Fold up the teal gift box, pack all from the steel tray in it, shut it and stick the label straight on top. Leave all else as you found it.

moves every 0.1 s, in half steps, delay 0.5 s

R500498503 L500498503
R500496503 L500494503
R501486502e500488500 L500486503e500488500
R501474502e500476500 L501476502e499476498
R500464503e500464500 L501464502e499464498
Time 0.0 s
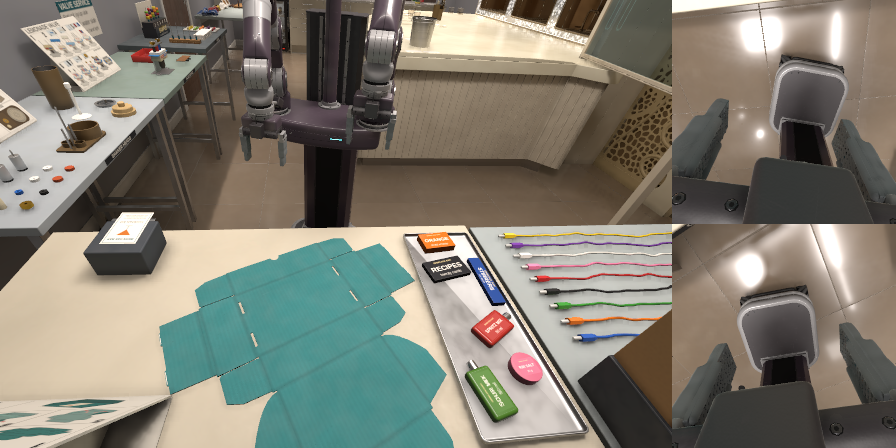C540 R455614450500600499402501519094e449514504 L526597446500600500402500519094e536505506

R500456503e498458501 L500454503e501460502
R500446503e499454506 L500446503e502456506
R500448503e501454504 L500448503e501456504
R501450502e500454500 L500450503e501454502
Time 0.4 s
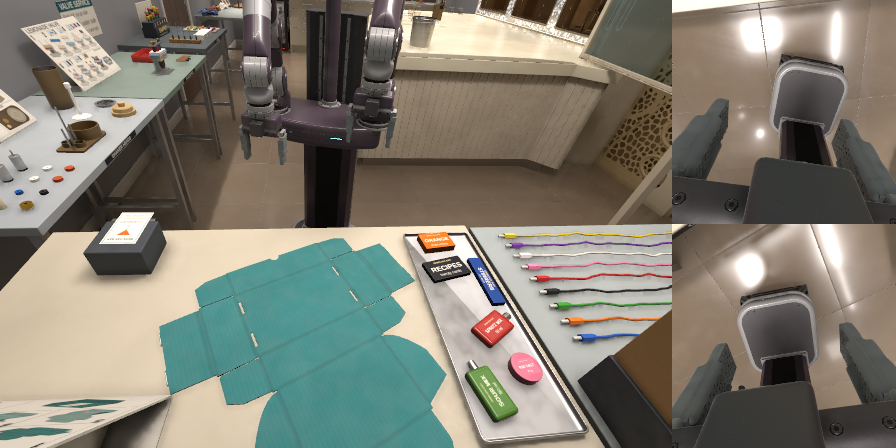C540 R455612450501600499402501519094e449513504 L526595446500600500402500519094e536504506

R501456502e500456497 L498454501e500456500
R500454500e500456500 L500454500e500456500
R498452501e500454500 L501454502e500456500
R500454503e500454500 L501454504e500456500
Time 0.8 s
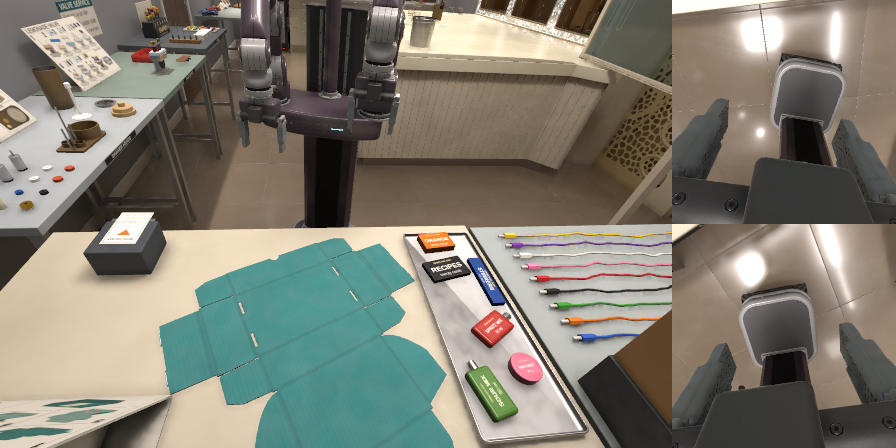C540 R455602450501600499402501519094e449504505 L526585446500600500402500519094e536496507

R501456504e500456500 L500456503e500456500
R500454503e500456500 L500454503e500458503
R500454503e500456500 L500454503e501456502
R500456503e500456500 L500454503e500456500
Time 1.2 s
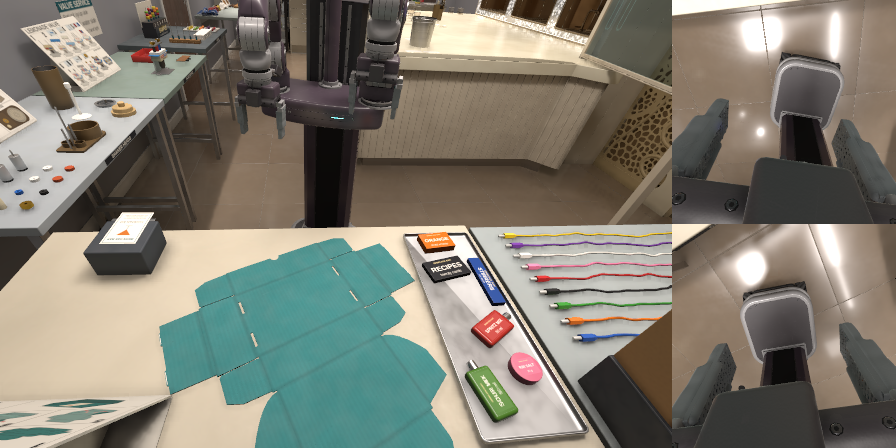C540 R455592450500600499402501519094e449494505 L526575446500600500402500519094e536486507

R501454502e500454500 L500454503e500456500
R501452502e500454500 L500454503e501456502
R500454503e500456500 L500454503e501458502
R500460503e500458497 L500460503e499458498
